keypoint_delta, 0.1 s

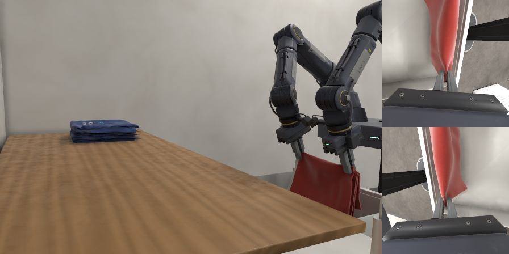R 385 231 1131, 35 92 17, -83 39 -40, 8. L 471 231 951, 35 92 17, 83 -39 39, 7. Base. Camera 1086, 0 12 99, 100 -1 0

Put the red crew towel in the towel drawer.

R500501501498501499506498503 L501501499498501501506498505 B500500500
